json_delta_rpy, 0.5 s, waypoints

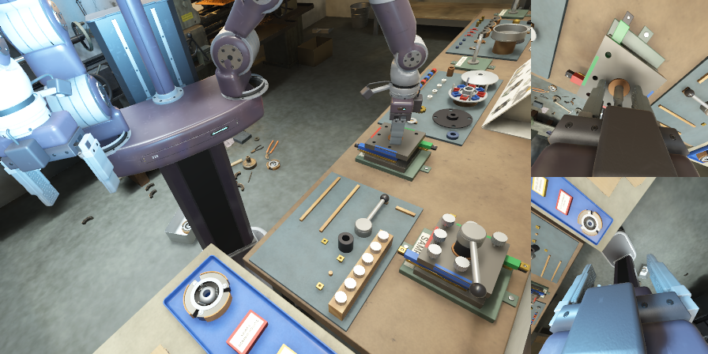R 330 -207 330, 0 0 -100, -34 -94 0, 94. L 303 512 91, -1 0 -100, 70 -71 0, 49. Base. Camera 790 -48 613, -71 23 -67, 45 88 -16

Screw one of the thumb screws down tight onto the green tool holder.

{"right": {"position": {"x": 0.1, "y": -0.6, "z": -0.1}, "rotation": {"roll": 0.0, "pitch": 0.1, "yaw": 0.4}}, "left": {"position": {"x": 6.9, "y": -8.9, "z": 56.9}, "rotation": {"roll": -0.1, "pitch": -0.1, "yaw": -0.5}}, "base": {"forward": -0.3, "left": 0.0, "turn_left": 0.0}}
